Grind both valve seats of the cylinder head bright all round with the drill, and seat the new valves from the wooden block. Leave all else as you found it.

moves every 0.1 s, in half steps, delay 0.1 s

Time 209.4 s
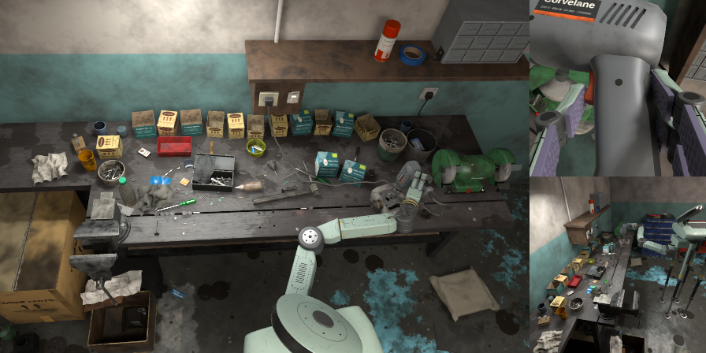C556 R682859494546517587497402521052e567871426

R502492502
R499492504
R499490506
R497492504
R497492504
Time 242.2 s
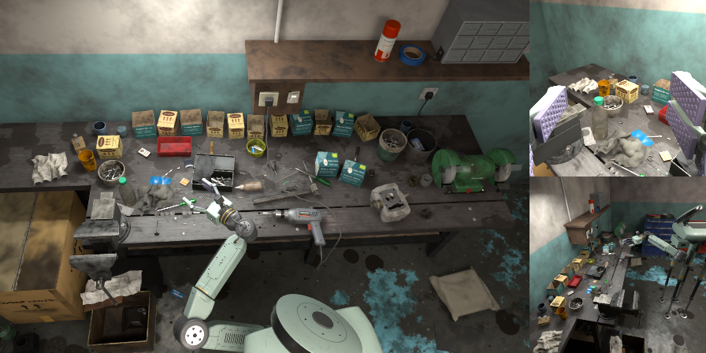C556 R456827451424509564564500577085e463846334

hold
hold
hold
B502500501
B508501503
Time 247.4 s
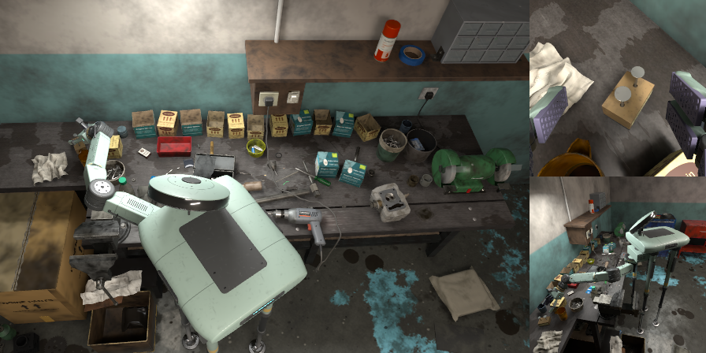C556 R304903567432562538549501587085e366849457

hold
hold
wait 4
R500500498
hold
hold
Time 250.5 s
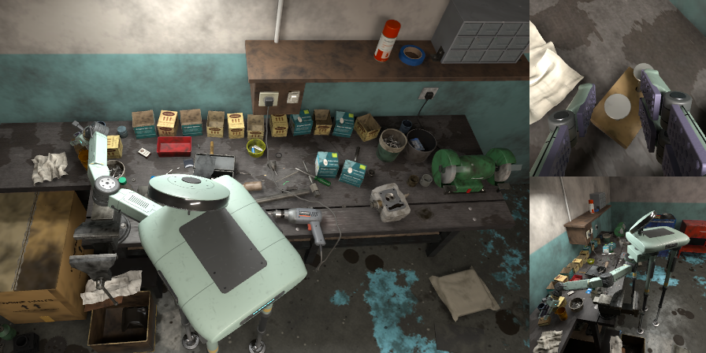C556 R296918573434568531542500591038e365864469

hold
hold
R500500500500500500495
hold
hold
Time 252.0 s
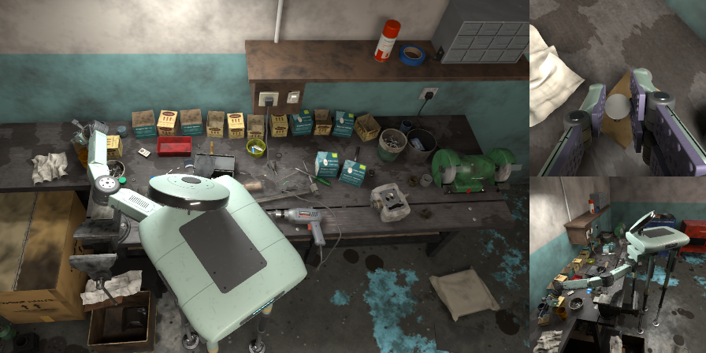C556 R296914573434568531542500591020e366861469

R509442495
R517434492
R528428488
R541424482500502500500e503460468
R552430475500506500500e495474453
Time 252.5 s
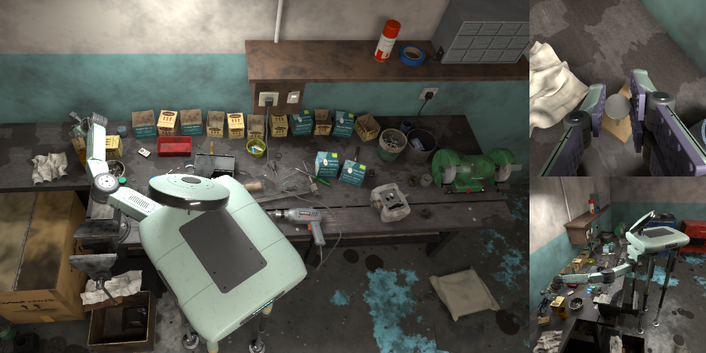C556 R300897571434568531543500590020e367852464

R565434469502510502500e487486436
R578446463503514505500e483498425
R591452458503520505500e484502415
R597458455503524505500e485514411
R602460454505526505500e488516417
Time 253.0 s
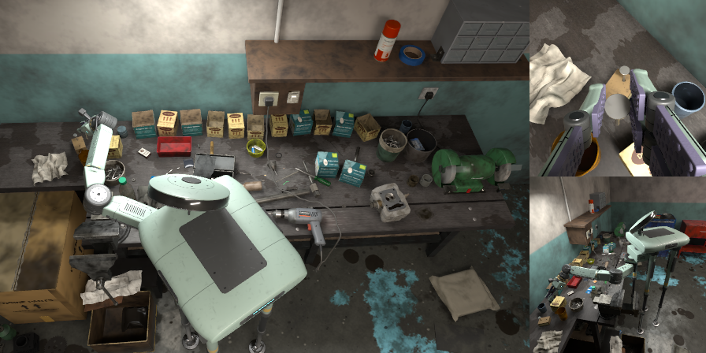C556 R317883563435565539552499586020e364850449

R600464454505526507500e495508421
R604462452505526507500
R597464455503524505500
R586468462503522505500
R567476471502518502500
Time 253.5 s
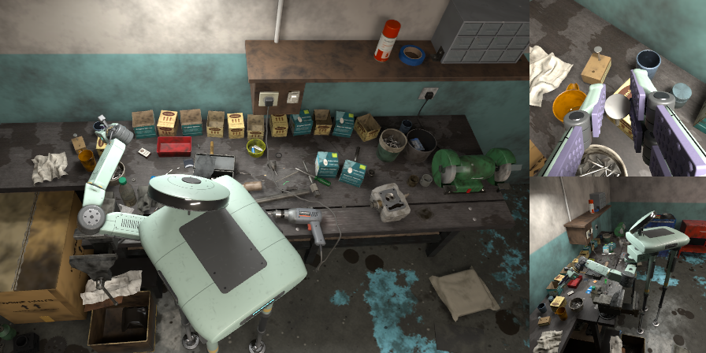C556 R345872550443559557570500571020e364850426

R547484481502512502500
R528490490502506500500
hold
hold
hold
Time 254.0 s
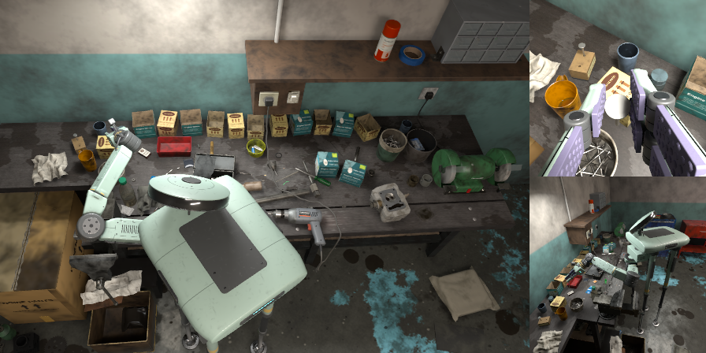C556 R353869546446557562575500566020e365850422

hold
R500500500
B497498497
B493494493
B488490487
B483486481
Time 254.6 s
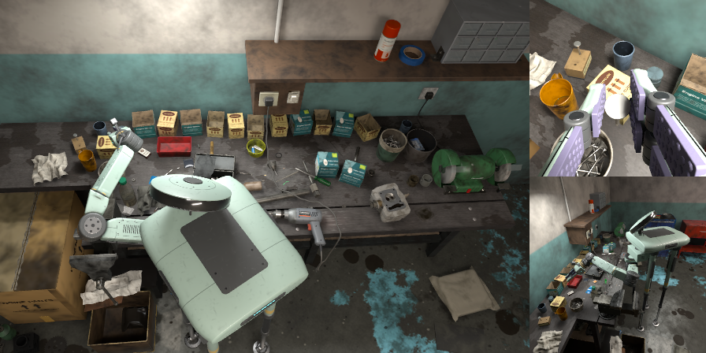C556 R357869547447557563576499565020e366850422

B477482476
B472478471
B468475466
B464472462
B460469458
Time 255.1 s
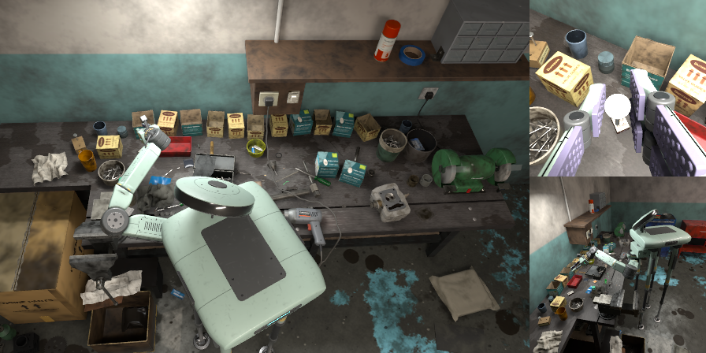C556 R394869555455557568583500556020e390850430

B455465453
B453464451
B450462448
B448461445
B446459443
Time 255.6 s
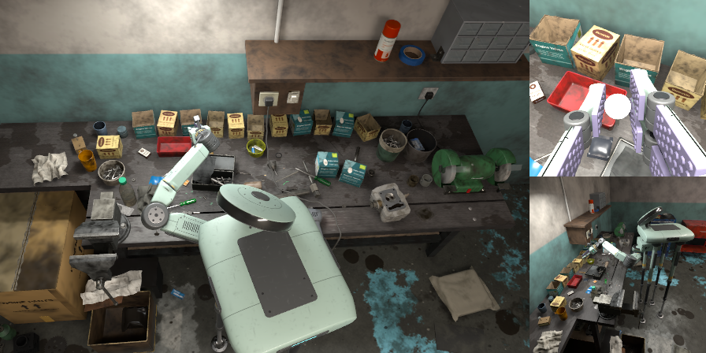C556 R454869558467557575592500540020e428850437

R500500500500502500500 B443457440
B441456439
R500498498 B441456439
B440455438
B441456439
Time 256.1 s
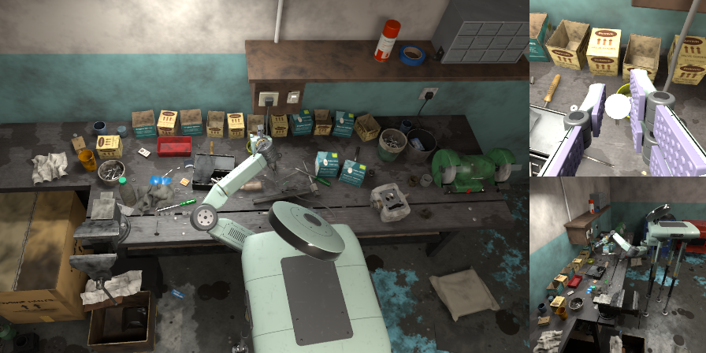C556 R526869548485557580598500519020e473850435

B442457440
B445459443
B446459443
B448461446
B451462448
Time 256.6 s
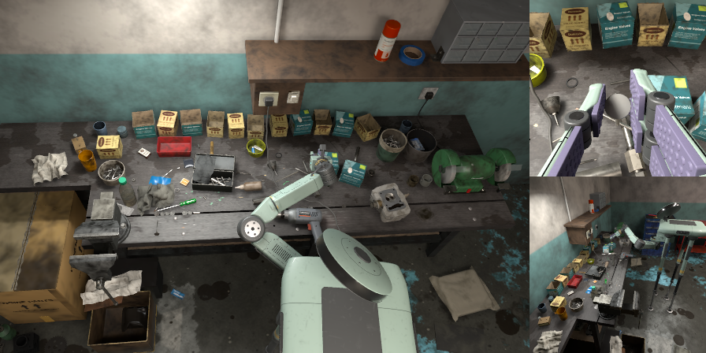C556 R584869528500557582600500500020e508850427

B454465452
B459469457
B463472461
B468474465
B472477470
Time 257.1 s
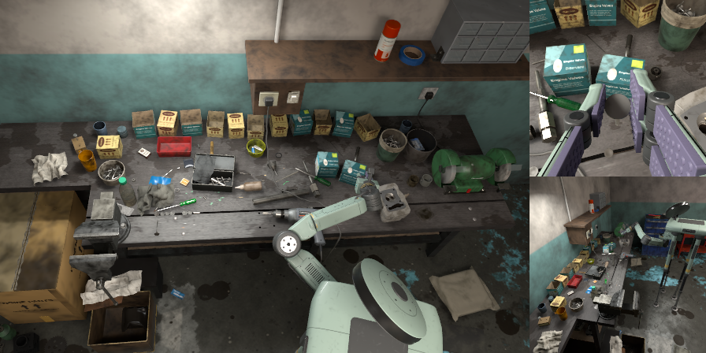C556 R634869499514557581599500483020e545850411

B477481475
B482485480
B487489485
B492493491
hold
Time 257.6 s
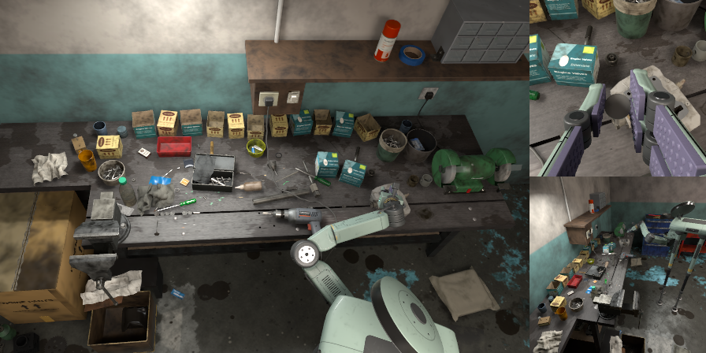C556 R651869486519557580597500477020e556850405

hold
hold
hold
hold
R505506505
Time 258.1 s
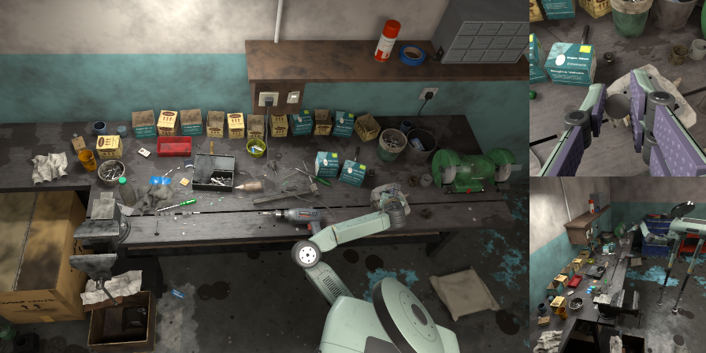C556 R652869486519557580597500476020e557850404

R510514512498502502500
R519526523496504501500
R528536532494504501500
R536550542492504503500
R542556546492506503500
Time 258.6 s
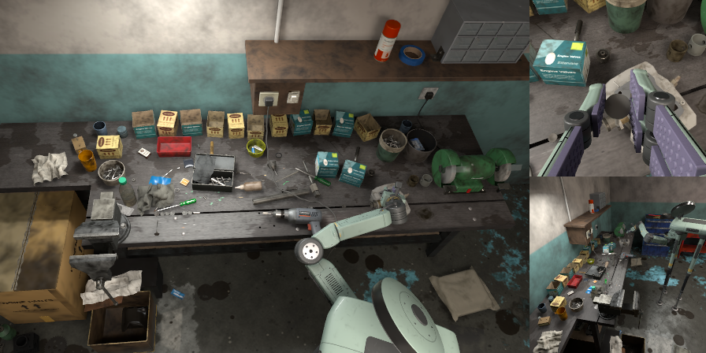C556 R657877492521561576597500474020e563853410

R544558549492506503500
R542556548492506503500
R540554546492506503500
R536548542494506501500
R528538532496504501500
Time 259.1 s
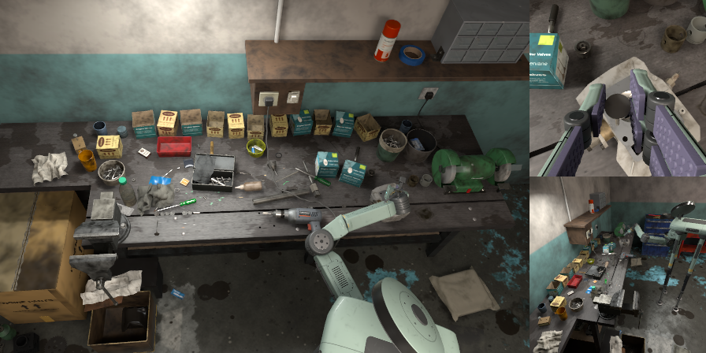C556 R668891504523568570595500469020e574859420

R519528523
R512518514
R507512507
hold
hold
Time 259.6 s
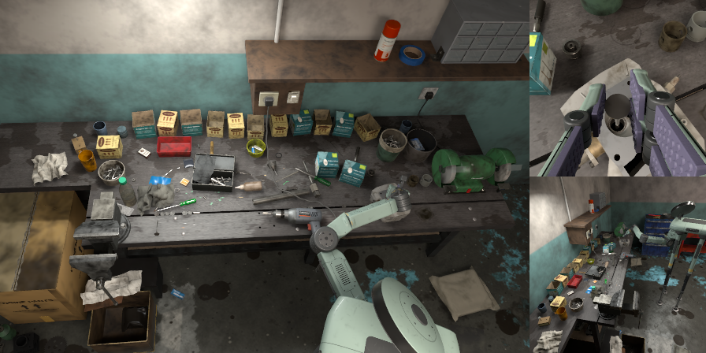C556 R671896508523568569595500468020e577862423

hold
R500500500
R500502502
R500506502
R500510502498500500500
R500512502
R499510504
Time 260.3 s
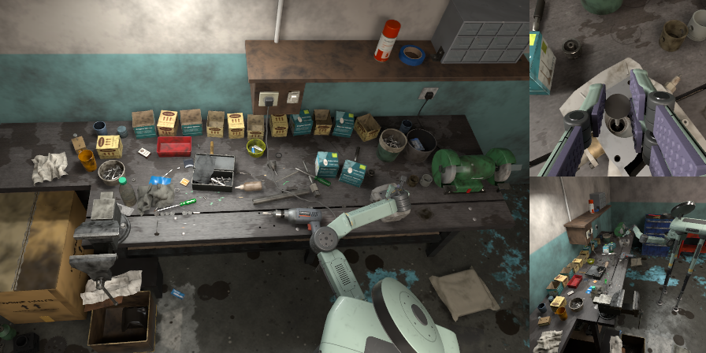C556 R671897508523569569595500468020e577863423

R499510504500500498500
R500510502
R500512500
R500512500
R500512500
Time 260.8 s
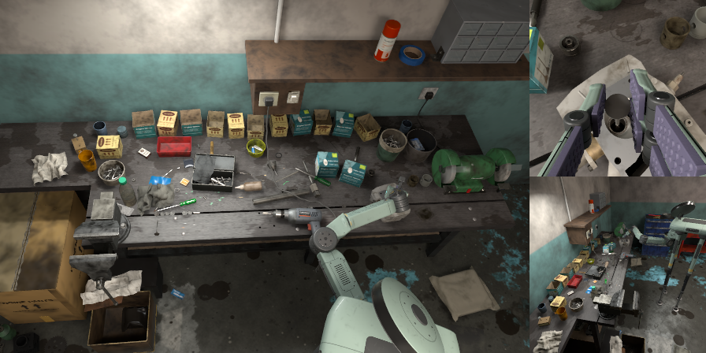C556 R671899509524568569595499468020e577864423

R500512500
R500512500
R500512500
R500512500
R500512500
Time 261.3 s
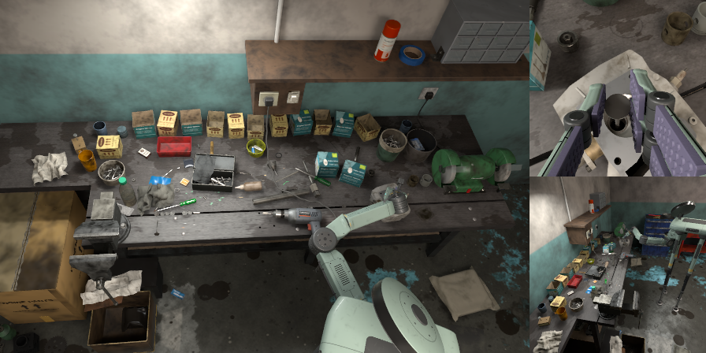C556 R671903509524568569595499468020e577866424

R500510500
R500510500
R500512500
R500512500
R500512500
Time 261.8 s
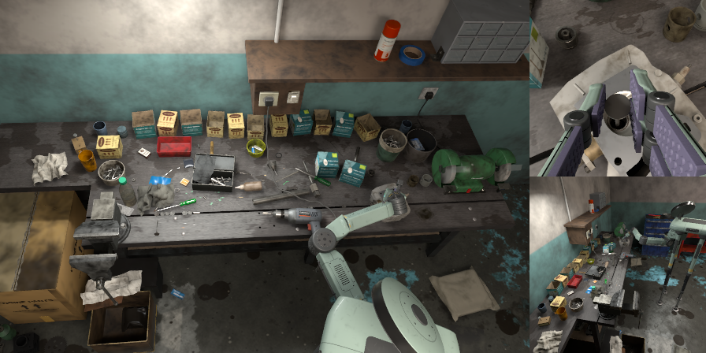C556 R671906509524568569595499468020e577868424

R500512498
R500512498
R500512500
R500512502
R500510500
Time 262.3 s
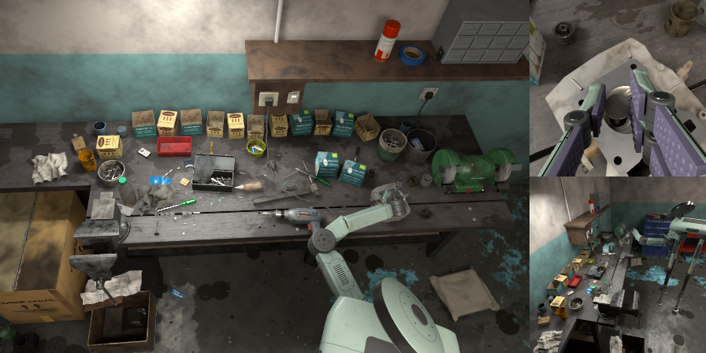C556 R671909509524568569595499468020e576869424

R500510500
R500508500
R500506500
hold
hold
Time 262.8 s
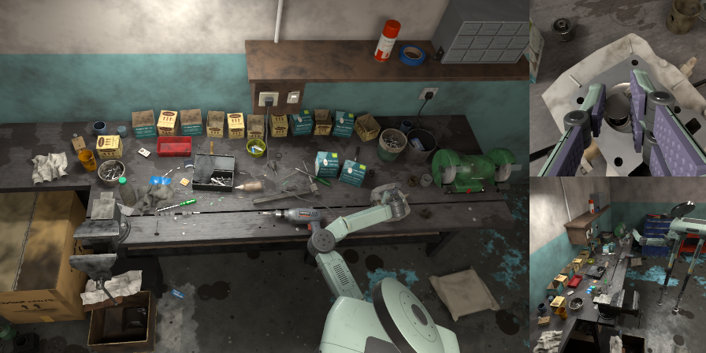C556 R671911509524568569595499468020e576870424

hold
hold
hold
R500500502
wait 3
R500500500500500500529
hold
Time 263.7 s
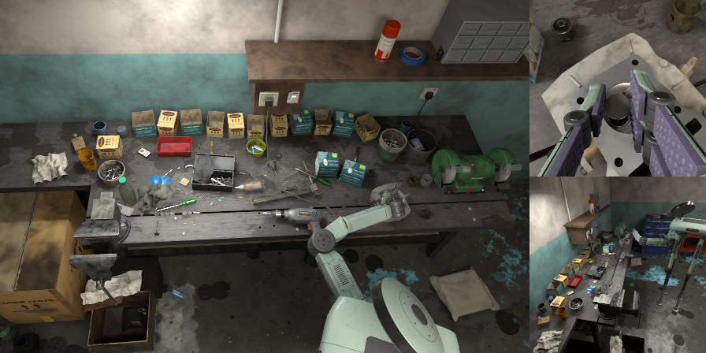C556 R671911509524568569595499468020e576870424

hold
hold
hold
hold
hold
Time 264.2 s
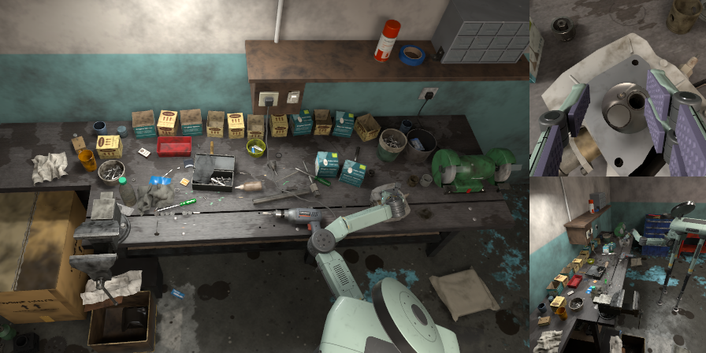C556 R671911509524568569595499468049e576870424

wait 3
R500498500
R500492500
R498480498
R493464493
R486446484504498501500
R476434472506496499500e473458476
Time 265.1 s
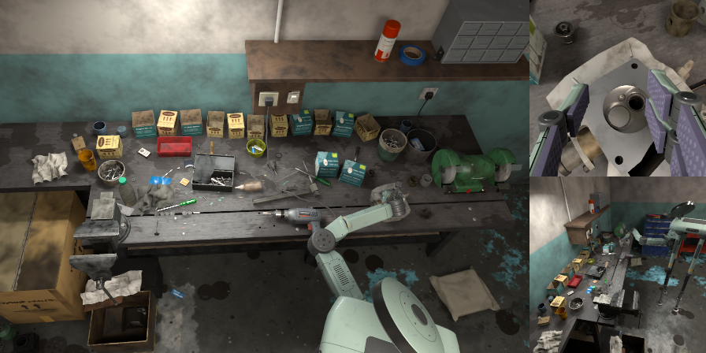C556 R670907508524568569595499468050e576868424

R466422459508494499500
R459416450508494499500
R455412445508494497500
R453414445508494497500
R455418447508494497500
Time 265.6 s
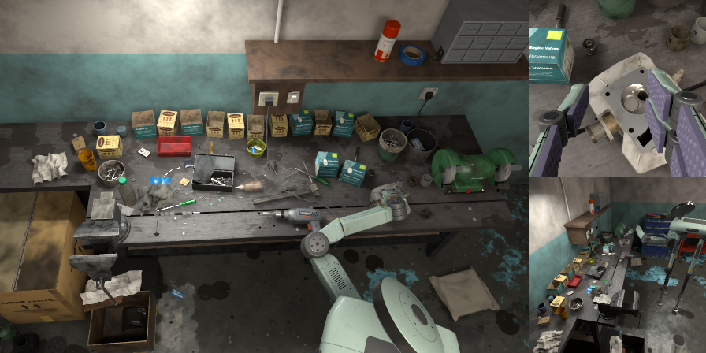C556 R660885496521562575596500473050e564856412

R459424450508494499500
R467440461506494499500
R479460475504496499500
R488478488
R495492495
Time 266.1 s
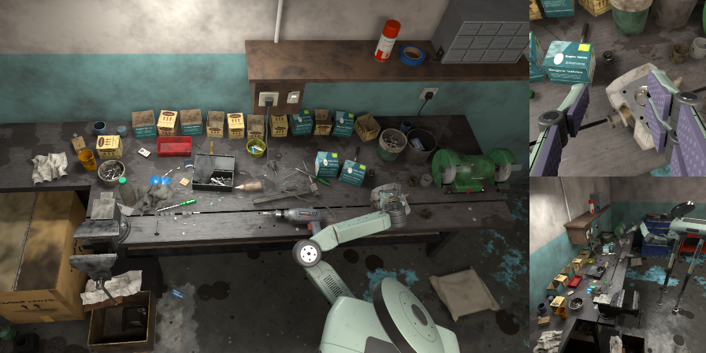C556 R652870486519558579597500477049e558851405

hold
R502500500
hold
hold
hold
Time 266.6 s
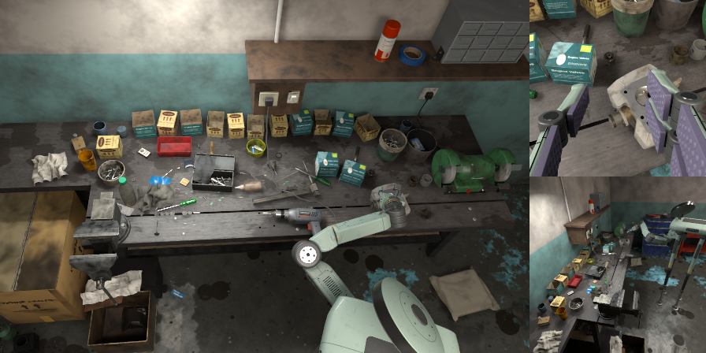C556 R652869486519558580597500477050e558850404

B503502503
B507506507
B512510513
R498502502500500500500 B516515518
B521519523
B526523528
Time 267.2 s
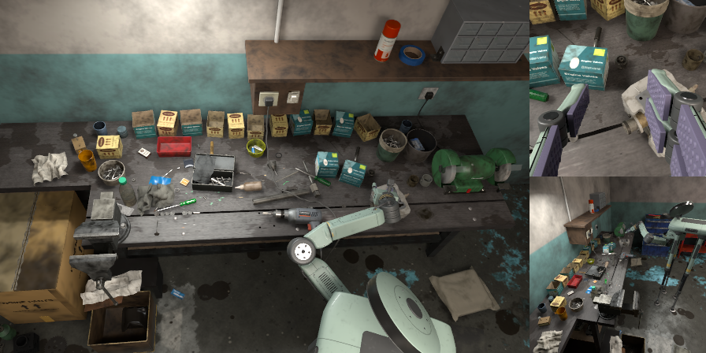C556 R641869494515557580598500481050e549850409

B531527533
B534531537
B537534541
B541537545
B544539548
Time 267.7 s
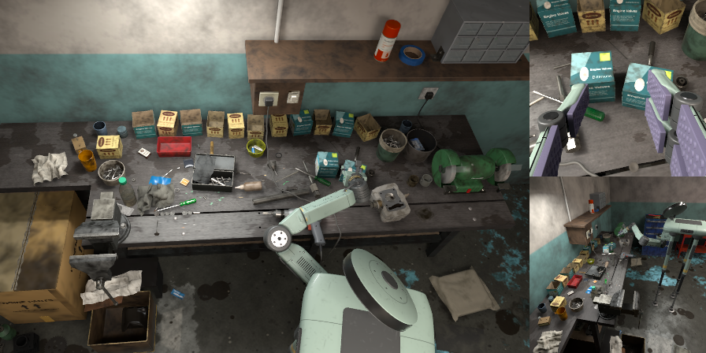C556 R605869517505557582600500494049e522850423

B547543552
B548545554
B550547556
B552549558
B552549558
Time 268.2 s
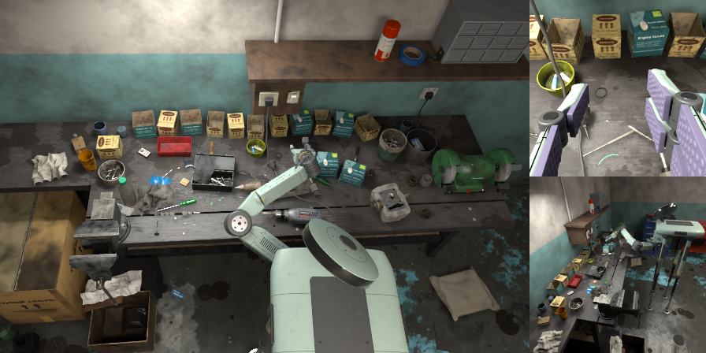C556 R553869541491557581599500511050e491850433

B553550559
B554550561
R498502502 B553550560
B552549559
B551548557
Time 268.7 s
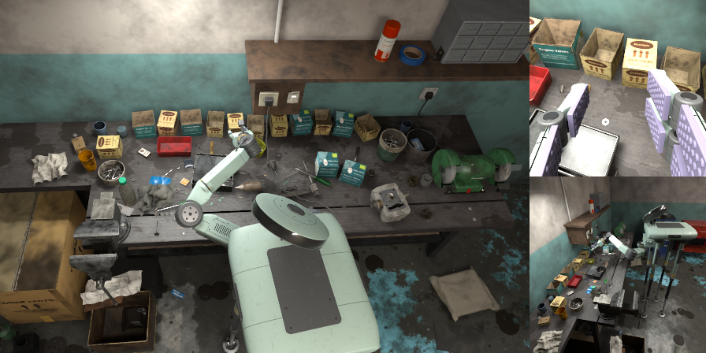C556 R476870559473558577594500533050e436850439

B550546556
B549545554
B546542551
B543540548
B539536543
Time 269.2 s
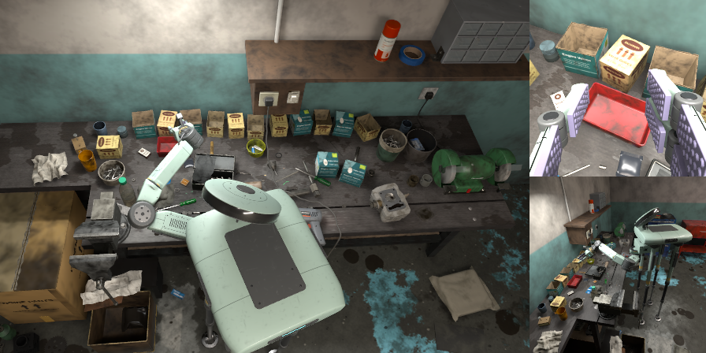C556 R411869559458558570586500551049e396850434

B536533540
B532529535
B529526532
B525521526
B520517522
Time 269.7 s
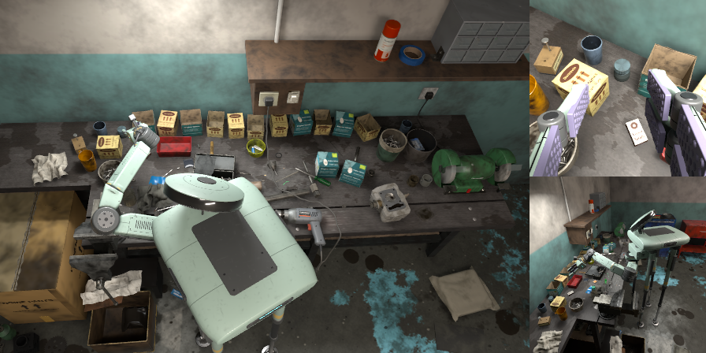C556 R367869552450558564579500562049e370850427

B516513517
B510509511
B505505506
hold
hold
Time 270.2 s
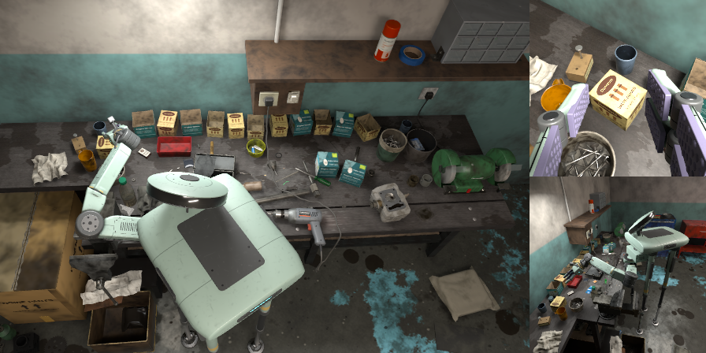C556 R352869549447558562576500565049e363850424

hold
hold
hold
hold
hold
R495504505500500498500
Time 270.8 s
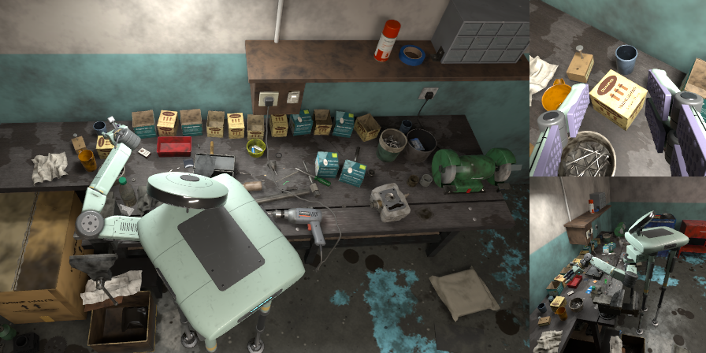C556 R352869549447557562576500565050e363850424

R484516516499496496500
R467532532497494492500e495500532
R451546547496490487500e495496546
R435560557496486485500e495498560
R424572562496484487500e496502570
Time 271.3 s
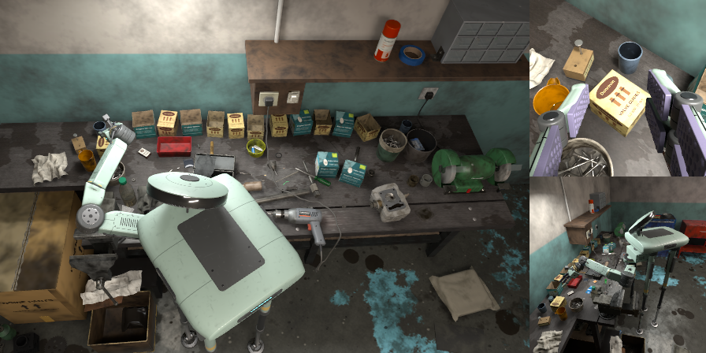C556 R345877556448563558572496569050e362850431

R410582562495480489500e499502579
R403582559495478491500e502504583
R398578552494476497500e508502586
R399566542496478501500e512500583
R404550533497480506500e515500575
